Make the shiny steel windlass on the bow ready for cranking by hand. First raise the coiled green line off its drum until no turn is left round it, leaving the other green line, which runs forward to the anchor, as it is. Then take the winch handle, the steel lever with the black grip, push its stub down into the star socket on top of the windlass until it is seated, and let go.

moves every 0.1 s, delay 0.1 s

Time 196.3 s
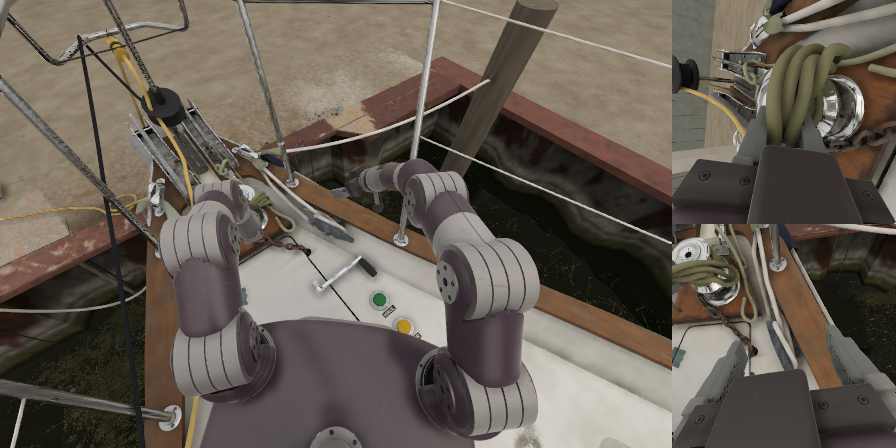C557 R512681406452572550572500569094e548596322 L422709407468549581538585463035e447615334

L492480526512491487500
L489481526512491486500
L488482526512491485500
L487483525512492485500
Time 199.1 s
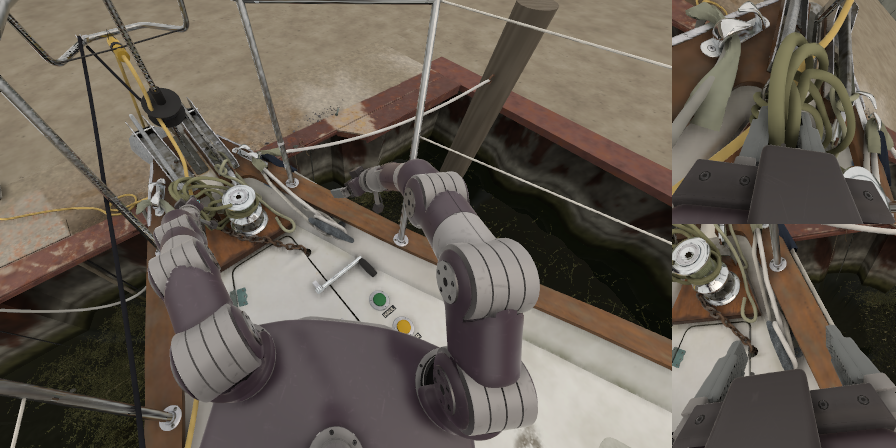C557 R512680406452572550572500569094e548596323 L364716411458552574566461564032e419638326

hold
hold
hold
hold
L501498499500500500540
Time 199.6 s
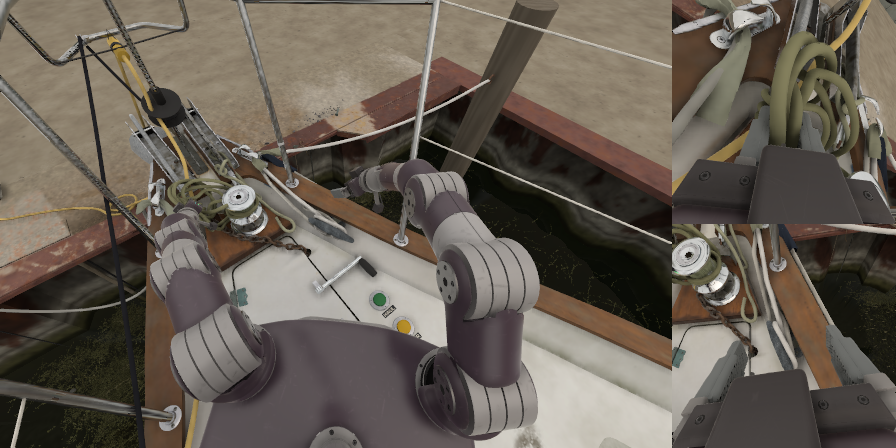C557 R512681406452572550572500569094e548596323 L362718410458553574562458566032e418640326

L501498499500500500540
L502498499501500499540
L502497499501500499513
hold
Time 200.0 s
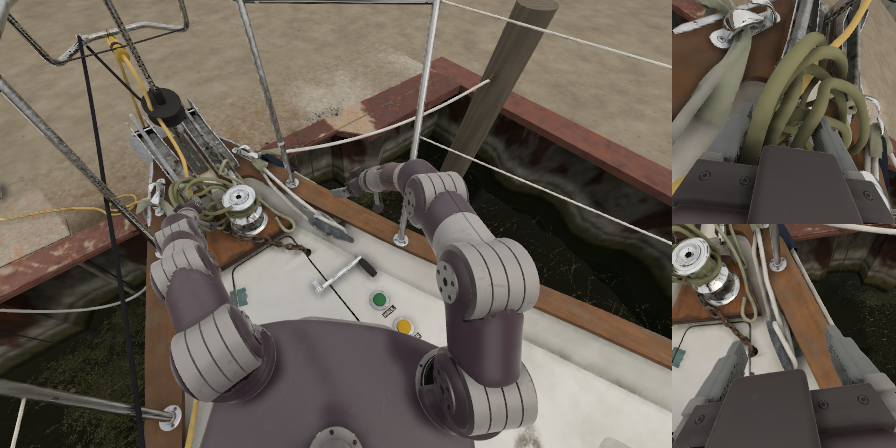C557 R512681406452572550572500569094e548596323 L363718410458553574562458566076e418640326

hold
L503495496
L507490489
L511484481
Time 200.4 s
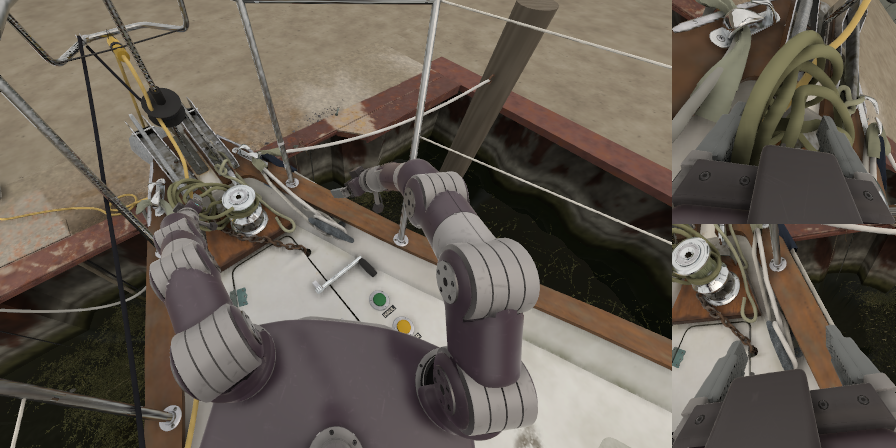C557 R512681406452572550572500569094e548596323 L363718409458553574562458566085e418639326

L515478474
L517472471502499497500
L517466472505498492500
L519467475507498488500
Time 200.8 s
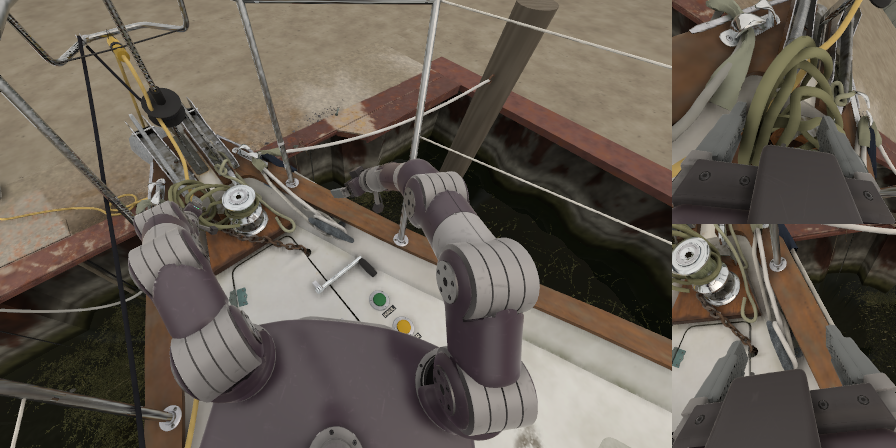C557 R512681406452572550572500569094e548596322 L368709400458553574561456566085e417621325

L522473478508498485500
L527484480509497484500
L532496483510497485500
L535506484510497485500
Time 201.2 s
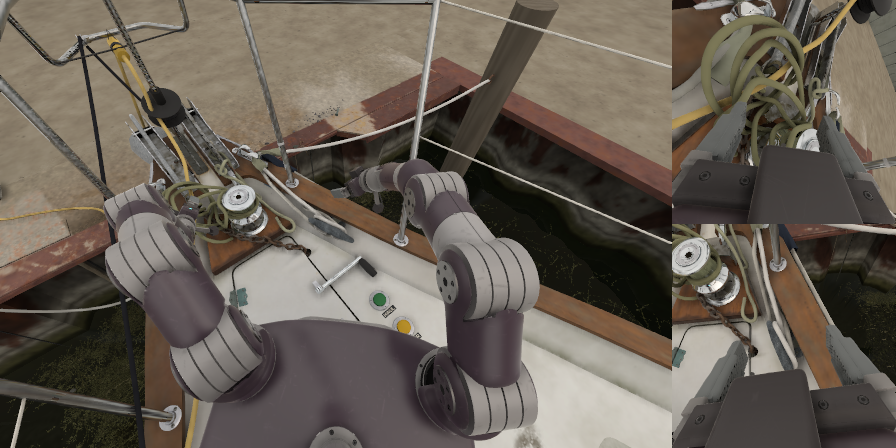C557 R512680406452572550572500569094e548596323 L377699390465551578548438562085e417606322

L537510485510498485500
L537512487510498485460
L535515490510497484460
L533519494509497484460
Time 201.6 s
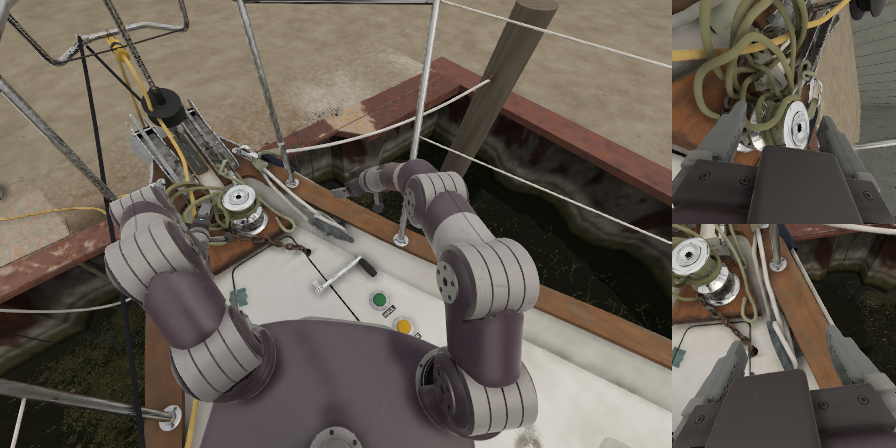C557 R512680406452572550572500569094e548596323 L392702384472547584531421554084e419608321

L532522499509497485486
L530527503510497486500
L528531508510498485500
L524529509509498486500
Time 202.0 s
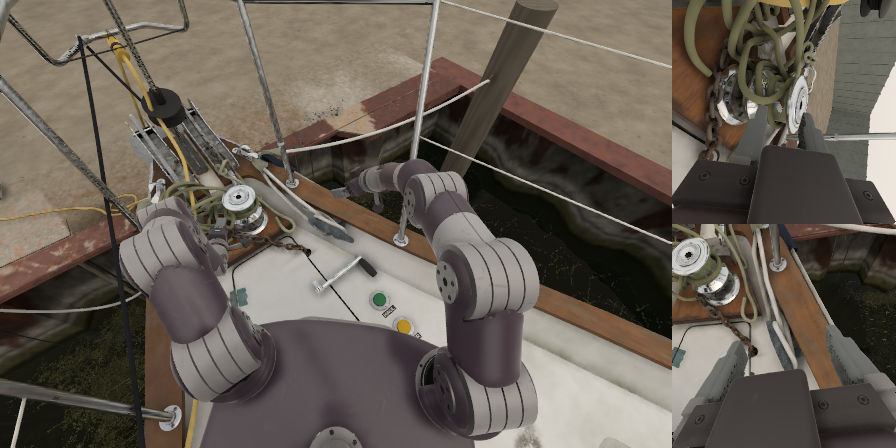C557 R512680406452572550572500569094e548596323 L405712384478540589509410543039e424620324

L520523508507498489500
L513514505504499494500
L506506502502500497500
hold
